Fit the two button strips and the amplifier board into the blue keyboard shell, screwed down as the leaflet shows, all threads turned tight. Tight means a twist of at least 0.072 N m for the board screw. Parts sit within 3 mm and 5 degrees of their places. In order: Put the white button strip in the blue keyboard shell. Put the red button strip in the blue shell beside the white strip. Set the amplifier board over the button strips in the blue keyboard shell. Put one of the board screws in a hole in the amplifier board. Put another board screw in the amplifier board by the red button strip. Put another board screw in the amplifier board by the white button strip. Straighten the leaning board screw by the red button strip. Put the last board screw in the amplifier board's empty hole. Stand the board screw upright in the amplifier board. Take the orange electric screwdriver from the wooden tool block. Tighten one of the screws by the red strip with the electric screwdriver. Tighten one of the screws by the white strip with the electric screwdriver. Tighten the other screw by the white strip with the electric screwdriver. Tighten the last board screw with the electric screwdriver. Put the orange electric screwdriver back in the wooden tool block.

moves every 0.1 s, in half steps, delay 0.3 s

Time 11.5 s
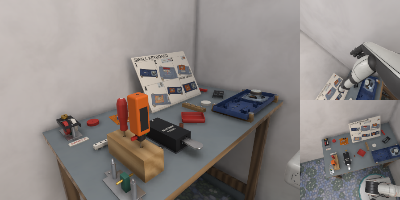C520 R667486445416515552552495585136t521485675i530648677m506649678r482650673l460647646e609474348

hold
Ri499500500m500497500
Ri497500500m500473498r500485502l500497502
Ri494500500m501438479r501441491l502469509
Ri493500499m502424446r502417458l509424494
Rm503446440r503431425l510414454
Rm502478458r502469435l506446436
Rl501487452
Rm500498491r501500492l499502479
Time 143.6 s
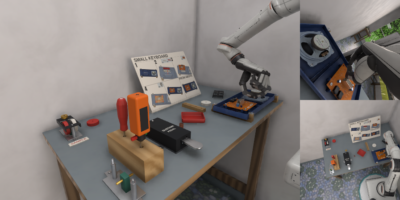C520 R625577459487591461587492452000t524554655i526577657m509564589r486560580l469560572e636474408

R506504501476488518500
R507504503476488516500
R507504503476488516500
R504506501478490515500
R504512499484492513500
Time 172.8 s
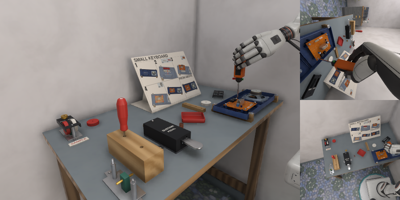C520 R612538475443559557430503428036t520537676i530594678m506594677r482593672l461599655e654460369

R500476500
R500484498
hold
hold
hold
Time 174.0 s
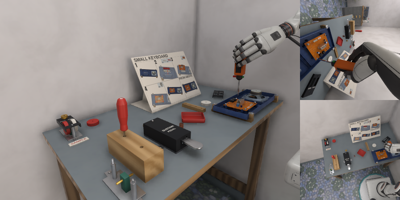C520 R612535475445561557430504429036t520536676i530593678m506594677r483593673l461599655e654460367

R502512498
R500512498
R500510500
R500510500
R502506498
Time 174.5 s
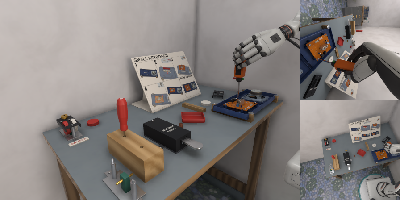C520 R612539475445561557430504429036t520536676i530593678m506594677r483593673l461599655e654460368

hold
hold
R500502500
hold
R500506500
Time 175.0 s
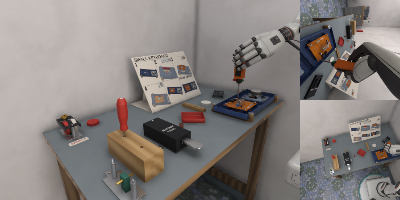C520 R612540475445561557430504429036t520536676i530593678m506594677r483594673l461599655e654460369

R500508500
hold
R502508500
hold
hold
R502510502
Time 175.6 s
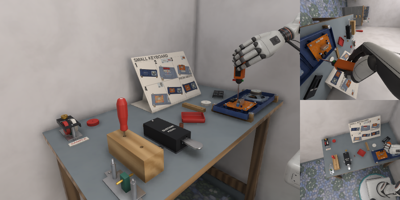C520 R612540475444560557430503429036t520537676i530594678m506594677r482593672l461599655e654460369

hold
hold
hold
hold
hold
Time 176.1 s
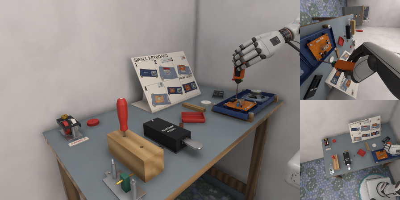C520 R612540475444560558430503429036t519536676i530593678m506594677r482594673l461599655e654460369

hold
hold
hold
hold
R500510502
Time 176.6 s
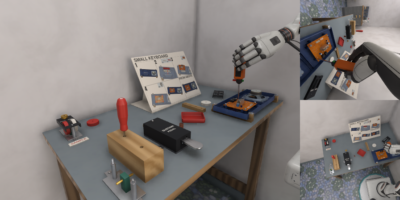C520 R612540475444560557430503429036t519536676i530593678m506594677r482594673l461599655e654460369

hold
R502510500
hold
hold
hold
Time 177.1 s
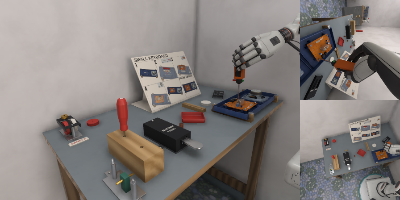C520 R612540475444561557430503429036t519536676i530593678m506594677r482594673l461599655e654460369

hold
hold
hold
hold
hold
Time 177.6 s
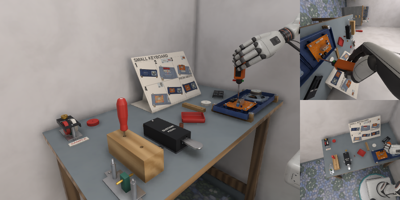C520 R612540474444560557430502429036t519536676i530593678m506594677r482593673l461599655e654460369

hold
hold
hold
hold
hold
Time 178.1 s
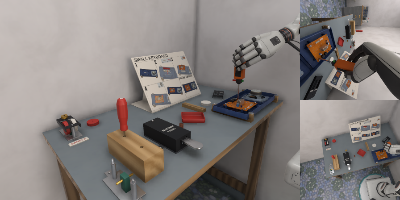C520 R612540474444560557430502429036t520536676i530593678m506594677r482593673l461599655e654460369

hold
hold
R502512502
hold
hold
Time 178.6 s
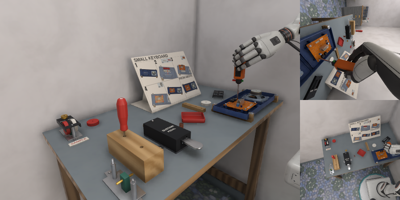C520 R612540474444560557430502429036t520536676i530593678m506594677r482593672l461599655e654460369

hold
hold
hold
hold
hold
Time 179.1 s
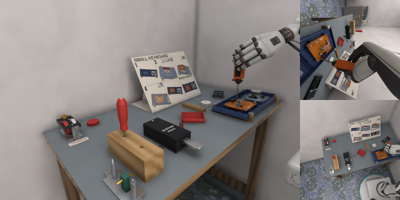C520 R612540474444560557430502429036t520536676i529593678m506594677r482592672l461599655e654460369

hold
hold
hold
R502500502
R502488500
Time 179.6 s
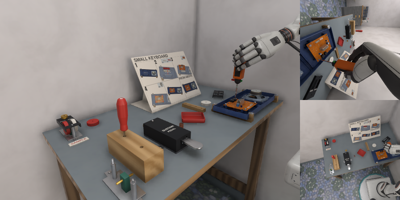C520 R612540475444560557430502429036t520536676i529593678m506594677r482592672l461599655e654460369

R500480500
R500476500
R502484498
hold
hold
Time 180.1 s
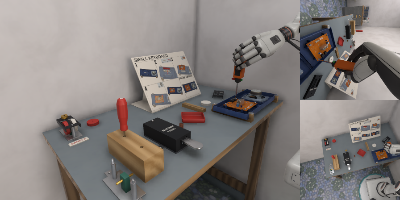C520 R612538475445561557430503429036t520536676i530593678m506594677r483593673l461599655e654460368

R500498500
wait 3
R500498498498502498500
R500498498498504498500
R500500498
R500502498500502500500
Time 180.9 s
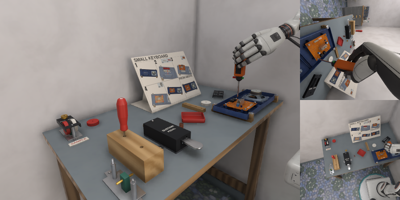C520 R612537475445561557430504429036t520536676i530593678m506594677r483593673l461599655e654460368

R500504500
R502506498
R502510498
R502512498
R500512500
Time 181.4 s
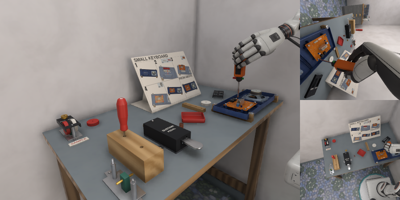C520 R612538475447562558428503430036t520536676i530593678m506594677r483593673l461599655e654460367

R500510500
R502506498
R502506498500500498500
hold
hold
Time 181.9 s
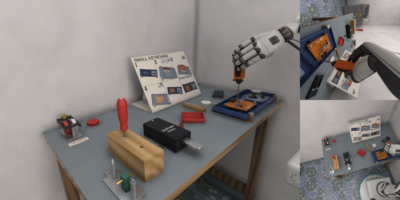C520 R612540475447562558428503430036t519536676i530593678m506594677r483594673l461599655e654460368

hold
hold
hold
hold
hold
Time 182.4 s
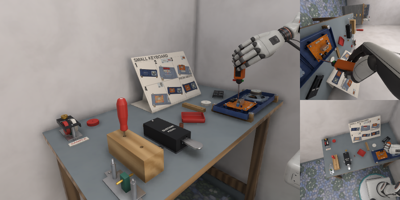C520 R612540475447562558428503430036t519536676i530593678m506594677r483594673l461599655e654460368

hold
hold
hold
R502496500
R502486500
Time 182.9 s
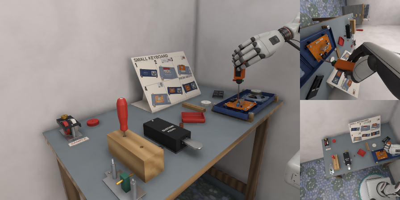C520 R612540475447562558428503430036t519536676i530593678m506594677r483593673l461599655e654460368

R500480502
R500480500
R502486498
hold
hold
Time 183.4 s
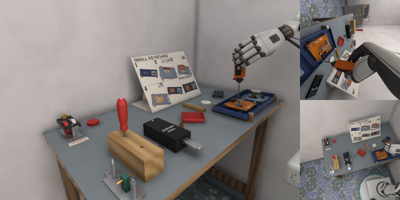C520 R612538475447562558428504430036t519536676i530593678m506594677r483594673l461599655e654460367

R500498500
hold
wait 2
R500498498502500502500
R500500498
R500502498500500502500
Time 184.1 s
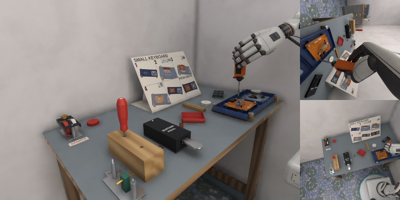C520 R612537475447562558428504430036t519536676i530593678m506594677r483594673l461599655e654460367

R500502498
R500504498
R500508498
R502510498
R502510498
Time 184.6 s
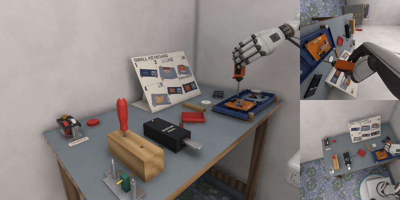C520 R612538475446561558428503430036t519536676i530593678m506594677r483594673l461599655e654460367

R502514498
R500518500
hold
hold
hold
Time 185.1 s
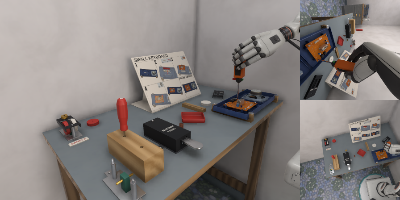C520 R611539474446560558428503430036t518536676i530593678m506594677r482594673l461599655e654460367

hold
hold
R502516500
R502514500
R502512502
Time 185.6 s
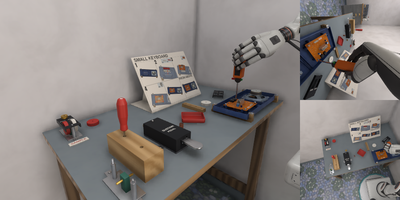C520 R611539475445560558428502430036t517536676i529592678m506594677r482594673l461599655e654460368

R502500502
R502488500
R500478500
R500472500
hold
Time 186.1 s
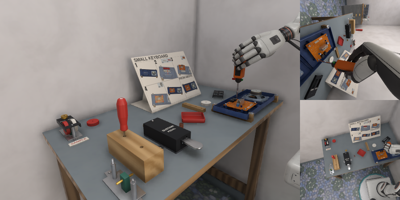C520 R612539474446561558428503430036t518536676i530593678m506594677r483594673l461599655e654460367

hold
R500498500
hold
hold
hold
R502502500
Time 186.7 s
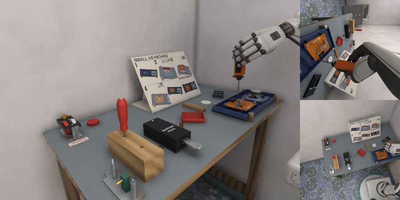C520 R612536475446561558428503430036t518536676i530593678m506594677r483594673l461599655e654460366

R504506501498502500500
R504512501
R502514500
R500514498
R500512498
R502510498
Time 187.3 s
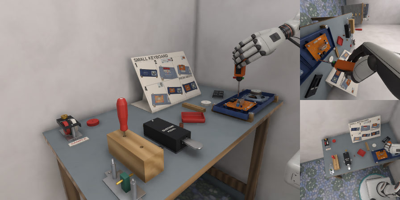C520 R612538475447562558428502431036t518536676i530593678m506594677r483594673l461599655e654460367

R502510498
hold
hold
R500506500
hold
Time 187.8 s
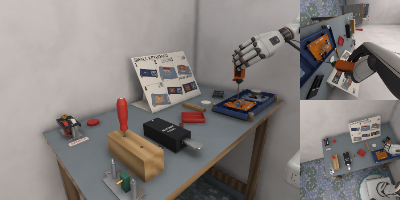C520 R612540475447561558428502431036t518536676i530593678m506594677r483594673l461599655e654460368

hold
hold
hold
hold
hold
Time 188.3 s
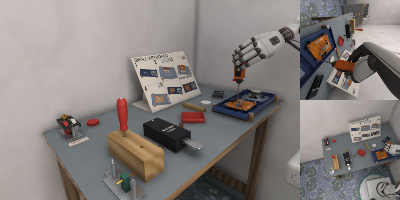C520 R612540475447562558428502431036t518536676i530593678m506594677r483594673l461599655e654460368

hold
hold
hold
hold
hold
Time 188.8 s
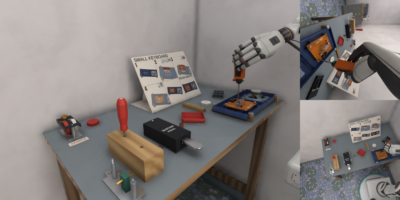C520 R612540475446562558428502431036t518536676i530593678m506594677r483594673l461599655e654460368

hold
R502508502
hold
R502510500
hold
